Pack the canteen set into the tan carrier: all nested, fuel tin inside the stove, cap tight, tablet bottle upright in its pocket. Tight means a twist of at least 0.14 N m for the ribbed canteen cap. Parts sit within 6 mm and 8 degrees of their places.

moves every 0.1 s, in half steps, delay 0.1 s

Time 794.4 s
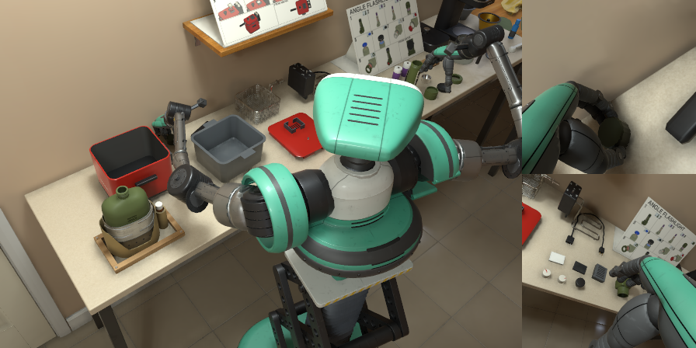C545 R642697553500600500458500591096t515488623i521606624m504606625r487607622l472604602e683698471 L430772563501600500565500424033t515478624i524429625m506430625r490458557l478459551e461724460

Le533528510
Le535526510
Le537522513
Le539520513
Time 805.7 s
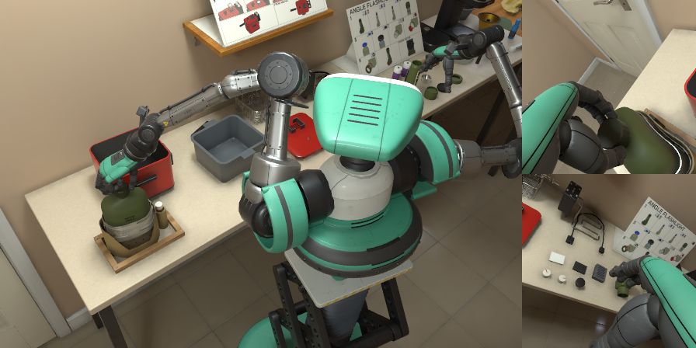C545 R642697553500600500458500591096t515488623i521606624m504606625r487607622l472604602e683698471 L418719453499600501597500523033t516478624i523430625m506429625r490460563l479461556e517632455

L500500500500518500500l500500498e485472458
L500500500500532500500m499511496r500500497l500500498
L500500500502540500500e477470441
L500500498500542500500r500499497l500499498e486484468
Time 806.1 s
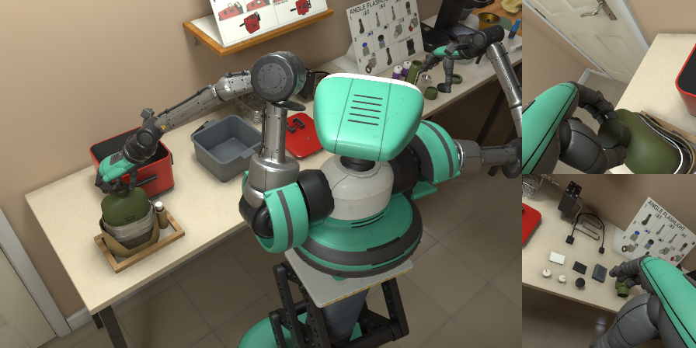C545 R642697553500600500458500591096t515488623i521606624m504606625r487607622l472604602e683698471 L418718453499600501599501510033t516478624i524431625m506430626r490460560l479460554e514627446

L500500500500538500500e491494489
L500500502500538500500e489496493
L500500500500542500500t501478494r499499498l500499498e485496490
L500500500500552502500e478494485
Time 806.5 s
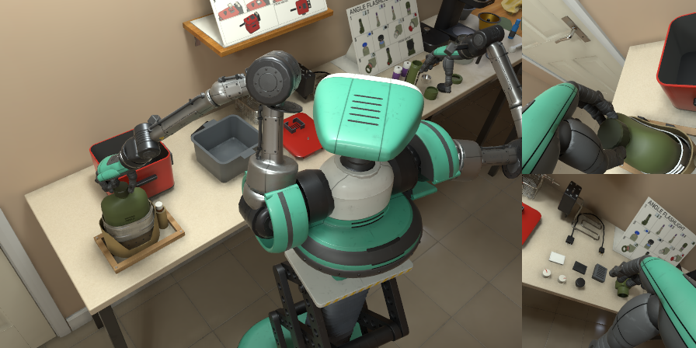C545 R642697553500600500458500591096t515488623i521606624m504606625r487607622l472604602e683698471 L418719453500600501598501478033t516478624i524431625m506430625r490459558l479459552e511625442

L500500500500560502500e468494482
L500500500500566500500r500498499e458494479
L498500500500582500500e441496470
L498500502500598502500e427502475
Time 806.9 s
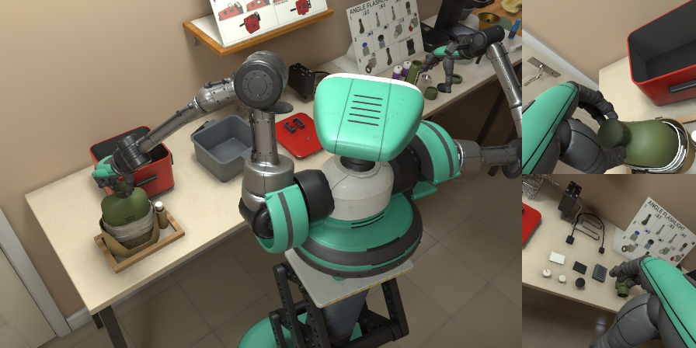C545 R642697553500600500458500591096t515488623i521606624m504606625r487607622l472604602e683698471 L418719453500600501579501438033t516478624i524431625m506430625r490458556l478458551e505624439

L498502500500604502500e421516506
L500502498498606502500e420534540
L500500500498608500500e421538536
L500502502500608500500
